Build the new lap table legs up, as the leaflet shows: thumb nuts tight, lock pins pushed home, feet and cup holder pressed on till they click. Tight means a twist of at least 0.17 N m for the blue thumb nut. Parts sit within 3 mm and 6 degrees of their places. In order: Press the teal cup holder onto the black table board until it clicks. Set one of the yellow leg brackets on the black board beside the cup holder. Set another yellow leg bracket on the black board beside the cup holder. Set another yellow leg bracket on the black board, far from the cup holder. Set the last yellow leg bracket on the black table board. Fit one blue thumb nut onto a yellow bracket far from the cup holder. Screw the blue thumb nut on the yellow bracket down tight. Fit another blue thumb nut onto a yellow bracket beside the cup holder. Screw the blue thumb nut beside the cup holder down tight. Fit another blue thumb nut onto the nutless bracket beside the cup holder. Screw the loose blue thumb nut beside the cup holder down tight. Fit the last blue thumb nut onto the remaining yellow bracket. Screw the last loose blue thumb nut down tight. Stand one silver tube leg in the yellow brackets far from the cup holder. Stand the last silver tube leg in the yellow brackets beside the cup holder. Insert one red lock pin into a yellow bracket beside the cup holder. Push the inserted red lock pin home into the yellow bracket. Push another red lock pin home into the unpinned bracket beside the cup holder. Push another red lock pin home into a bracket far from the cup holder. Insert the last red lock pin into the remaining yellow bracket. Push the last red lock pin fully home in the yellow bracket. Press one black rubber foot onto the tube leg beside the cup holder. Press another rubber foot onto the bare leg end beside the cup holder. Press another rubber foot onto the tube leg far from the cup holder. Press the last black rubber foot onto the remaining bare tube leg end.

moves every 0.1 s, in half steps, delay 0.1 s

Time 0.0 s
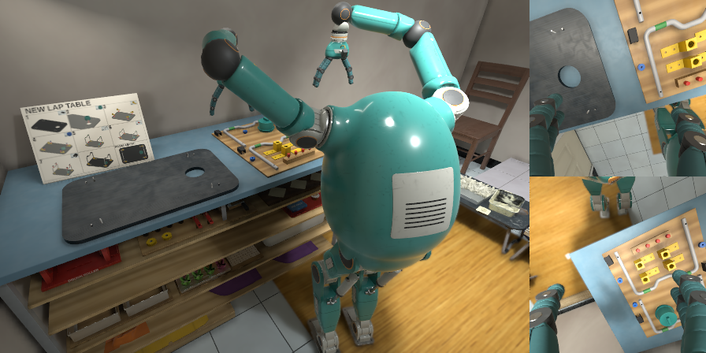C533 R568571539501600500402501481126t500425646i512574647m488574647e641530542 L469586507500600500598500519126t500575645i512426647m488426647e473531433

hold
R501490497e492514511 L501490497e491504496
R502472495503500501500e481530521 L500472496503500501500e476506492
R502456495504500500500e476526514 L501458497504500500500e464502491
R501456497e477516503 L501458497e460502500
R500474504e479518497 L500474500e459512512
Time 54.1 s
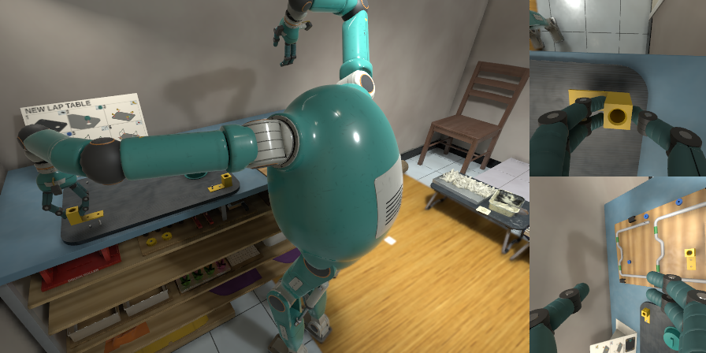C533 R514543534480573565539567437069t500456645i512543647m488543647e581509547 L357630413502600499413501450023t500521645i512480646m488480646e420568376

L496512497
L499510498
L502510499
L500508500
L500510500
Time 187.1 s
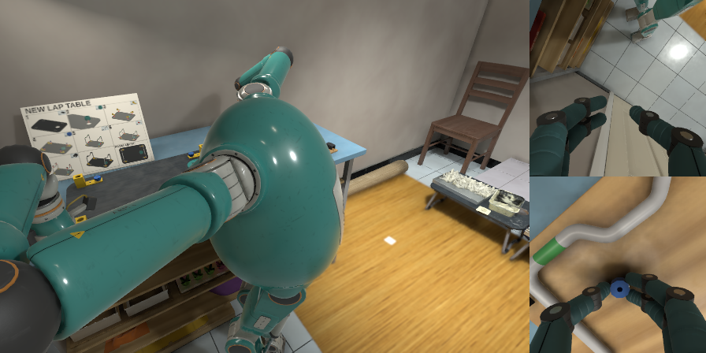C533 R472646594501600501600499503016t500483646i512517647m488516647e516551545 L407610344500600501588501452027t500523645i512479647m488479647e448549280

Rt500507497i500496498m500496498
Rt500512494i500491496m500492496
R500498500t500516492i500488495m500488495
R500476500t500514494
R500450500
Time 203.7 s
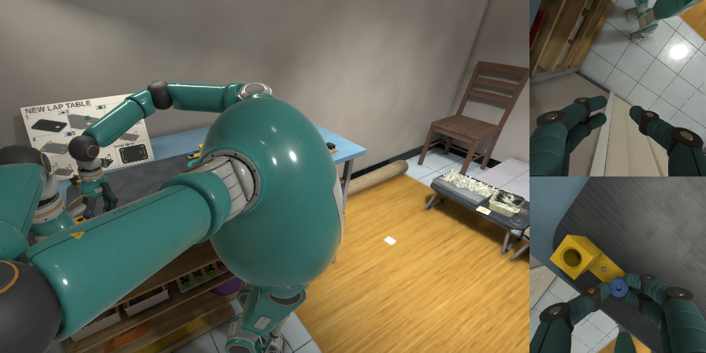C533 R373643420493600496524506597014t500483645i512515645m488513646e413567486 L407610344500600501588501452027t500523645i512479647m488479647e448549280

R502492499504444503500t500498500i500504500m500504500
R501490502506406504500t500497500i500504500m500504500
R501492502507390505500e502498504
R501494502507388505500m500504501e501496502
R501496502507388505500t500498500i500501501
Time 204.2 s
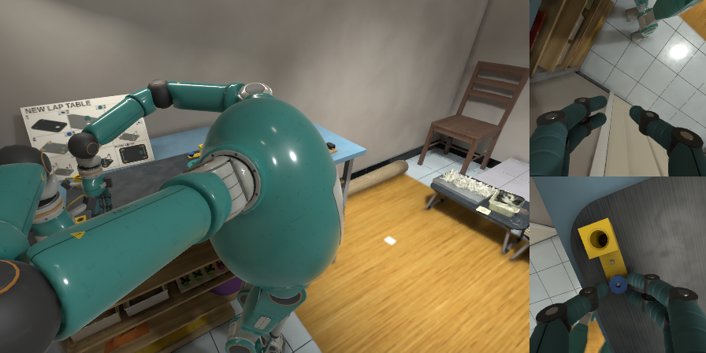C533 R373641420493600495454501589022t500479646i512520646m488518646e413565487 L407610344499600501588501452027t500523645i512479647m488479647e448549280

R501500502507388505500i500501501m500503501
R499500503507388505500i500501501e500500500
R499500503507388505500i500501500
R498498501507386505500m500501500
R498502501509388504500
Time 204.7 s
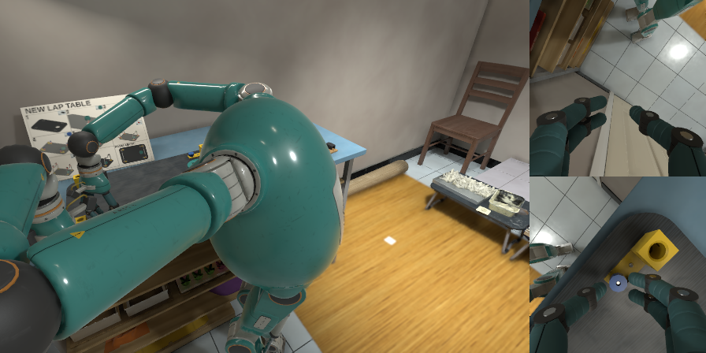C533 R373641420494600495400494503026t500478646i512521647m488521647e414567488 L407610344499600501588501452027t500523645i512479647m488479647e448549280

R498500501507388505500e500498496
R498500501507388505500
R498498501508388507500
R499502498507388505500
R499500498507388505500e498498496
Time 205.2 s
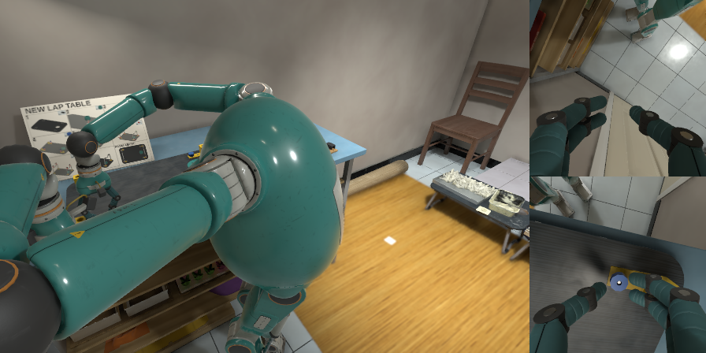C533 R373641421494600496440493420027t500478646i512521646m488521647e414567487 L408610344500600501588501452027t500523645i512479647m488479647e448549280

R498500501509388504500
R497498499509388504500
R499500498507388505500e499500498
R499500498507388505500
R499500498507388505500
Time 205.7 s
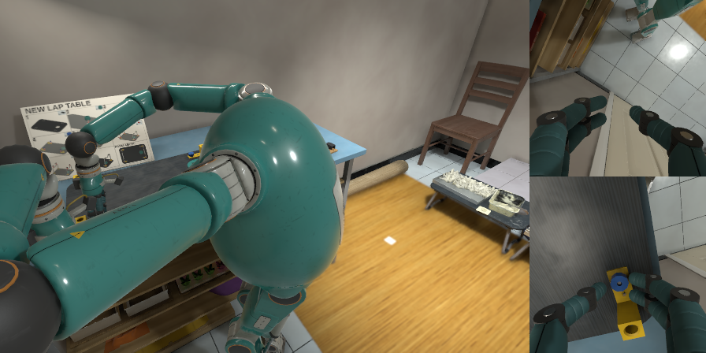C533 R373641420493600497550500413027t500478646i512521646m488521647e413567487 L407610344500600501588501452027t500523645i512479647m488479647e448549280

R501500497507388505500e500500500
R501502497507388505500
R499504498507386505500
R502510499507388505500e500502500
R502512499507388505500
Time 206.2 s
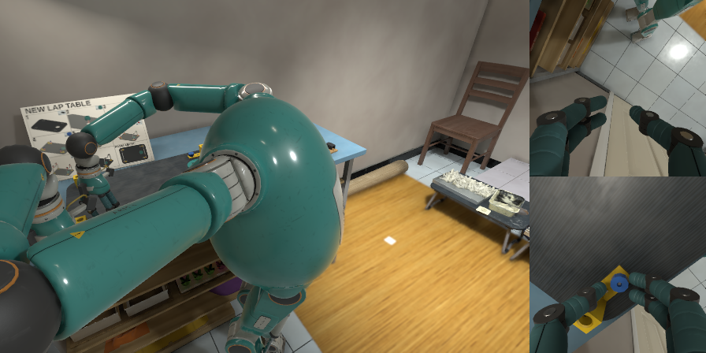C533 R373641420493600496600507502027t500478646i512521646m488521647e413568486 L407610344500600501588501452027t500523645i512479647m488479647e448549280

R502510499507396505500
R502506499504436504500
R500502500501476502500
hold
R500500500
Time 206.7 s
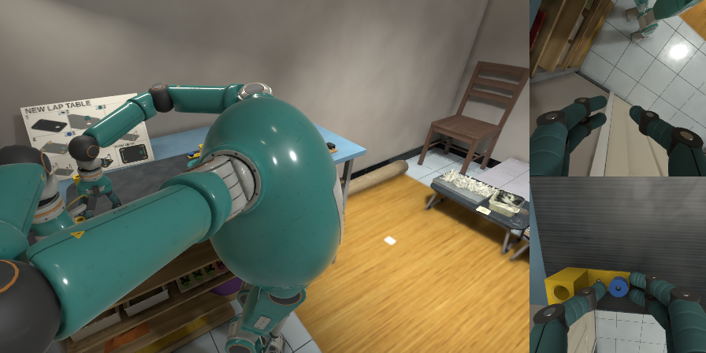C533 R373643420492600496580509559027t500478646i512521646m488521647e413570487 L407610344500600501588501452027t500523645i512479647m488479647e448549280

Rt500505500i500496500m500496500
R500500500500504500500m500495500
R500500500500508500500t500505500i500496500m500495500
R500500500500510500500t500504500i500495500m500495500
R500500500499516498500t500502499i500499500m500499499
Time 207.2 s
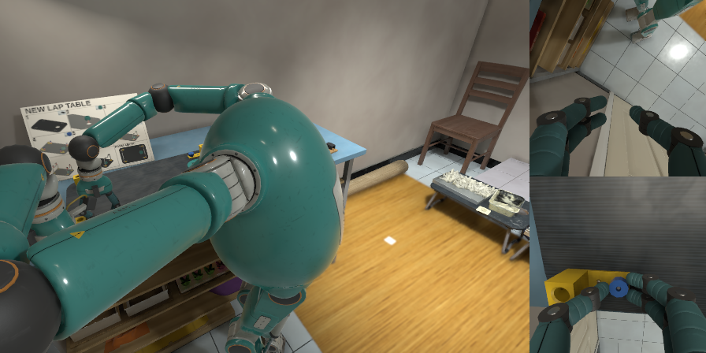C533 R373643420492600496583509555018t500482646i512517646m488516647e413570487 L407610344500600501588501452027t500523645i512479647m488479647e448549280

R500500500496552497500t500507497i500496498m500496498e499494498
R498500501494592496500t500512495i500493497m500492497
R499500503493608495500t500512495m500492497
R499500503493610495500t500512495i500492497m500492497
R501500502493612495500t500513495i500491497m500491497e499496498
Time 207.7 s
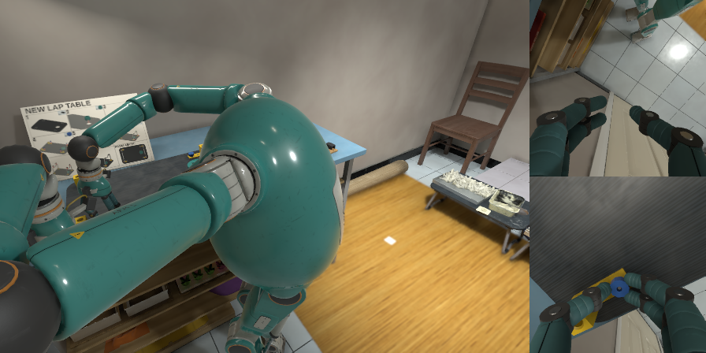C533 R372643420493600496598506480014t500485645i512516646m488515646e413570486 L407610344500600501588501452027t500523645i512479647m488479647e448549280

R501498502493612495500
R501498502493612495500t500513495i500490497m500490497
R501498502493612495500m500490496e501498502
R501500502491612496500
R501500502491612496500
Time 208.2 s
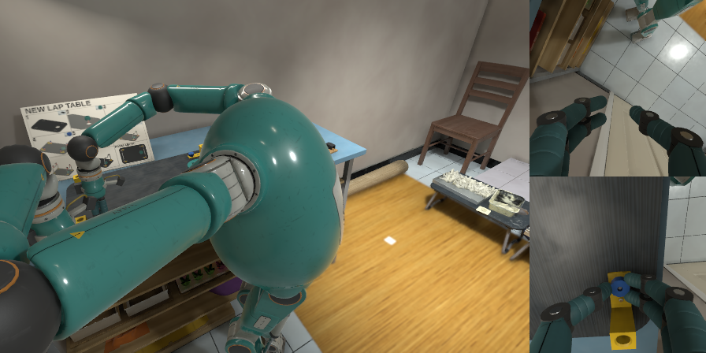C533 R373643420493600497530499405013t500485645i512516646m488515646e413569487 L407610344500600501588501452027t500523645i512479647m488479647e448549280

R501500502493612495500e501496502
R501500502493612495500
R500498500493612495500
R500498500491612496500e501498502
R500500500491612496500
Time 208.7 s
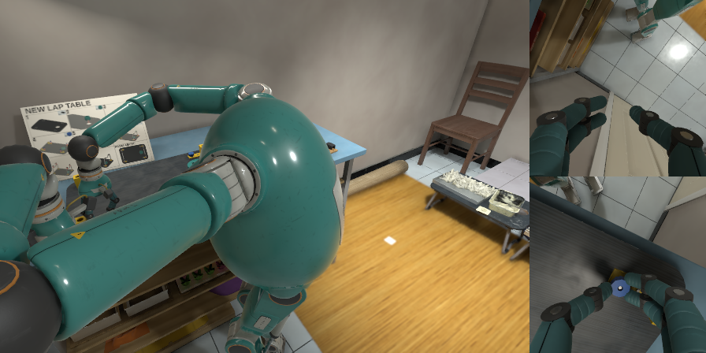C533 R373643420494600496440494420013t500486644i512516646m488515646e413569487 L408610344500600501588501452027t500523645i512479647m488479647e448549280

R500500500491612496500
R500500500493614495500e501498502
R498500501493612495500
R498500501493612495500
R498500501494612496500e499496503
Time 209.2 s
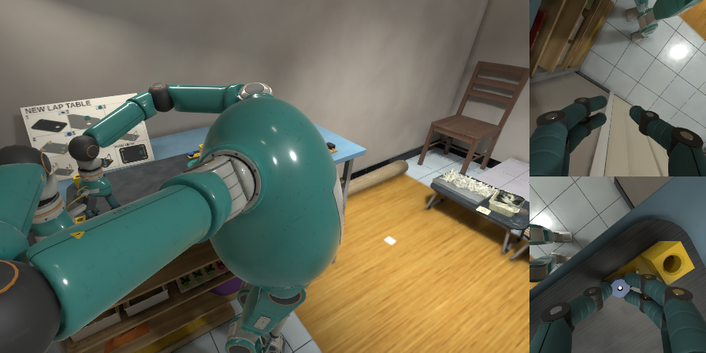C533 R374643420494600495401495514013t500486645i512516646m488514646e413569487 L407610343500600501588501452027t500523645i512479647m488479647e448549280

R498500501494612496500
R499500503493612495500
R499500503493612495500e501494502
R499500503493614495500
R499500503494614496500
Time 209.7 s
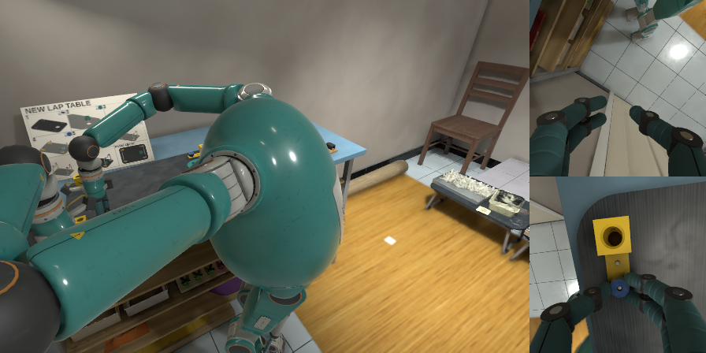C533 R373643419493600495474503597013t500485645i512515646m488514646e413569487 L407610343499600501588501452027t500523645i512479647m488479647e448549280

R499500503494604496500
R501500502496564497500
R501500502499524498500
hold
hold
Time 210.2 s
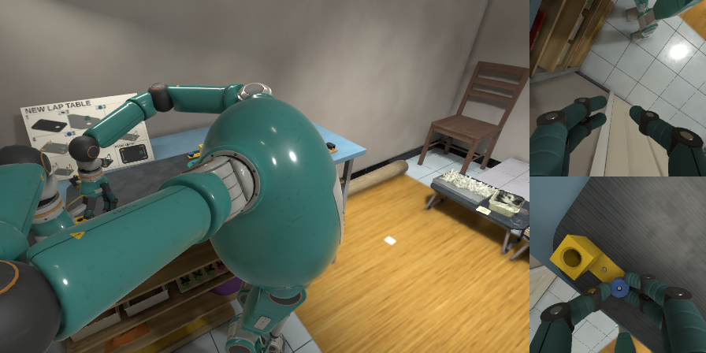C533 R373643419492600495524506597013t500485645i512515646m488514645e413569487 L407610344500600501588501452027t500523645i512479647m488479647e448549280

R502498504t500506498i500495498m500495499
R501496502500498500500t500501500i500499500m500499500
R501496502500494500500t500499500i500502500m500502500e502490499
R501494502500482500500t500498500i500503500m500503500
R501492502504446503500t500497500i500504500m500504500
R503494501506410504500t500497499i500504500m500504500
R503492501507394505500t500497499m500502500
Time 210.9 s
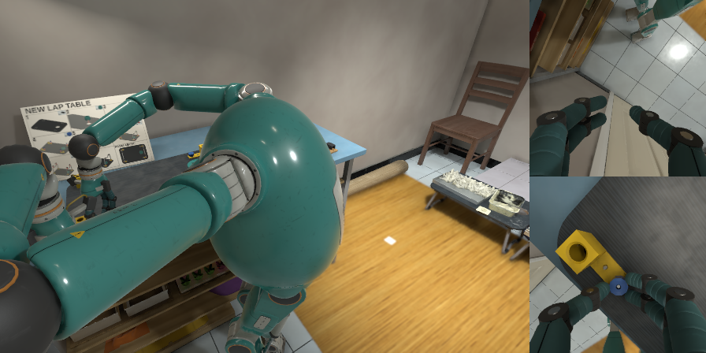C533 R373642420493600495495505600020t500481646i512518646m488517646e413568487 L408610344500600501588501452027t500523645i512479647m488479647e448549280

R501494502507394505500m500502500e499494503
R501496502507392505500t500498500i500501500m500502500
R501498502507390505500i500501500
R499498503507392505500m500502501e502498499
R499502503507392505500
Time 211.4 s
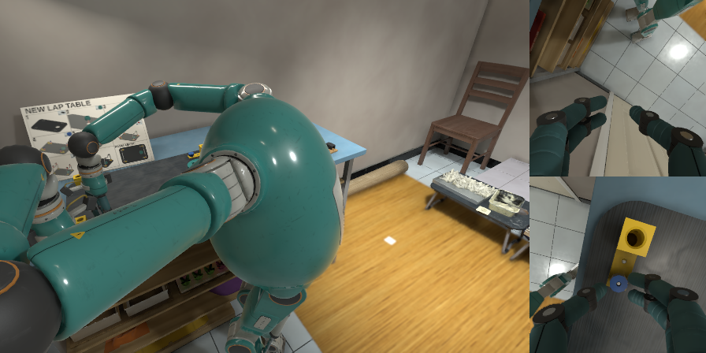C533 R374641420493600495418497557025t500478645i512521647m488520646e413568488 L407610344500600501588501452027t500523645i512479647m488479647e448549280

R500500500507392505500
R500502500509392504500
R498500501507392505500e498496496
R498500501507392505500
R498498501507392505500
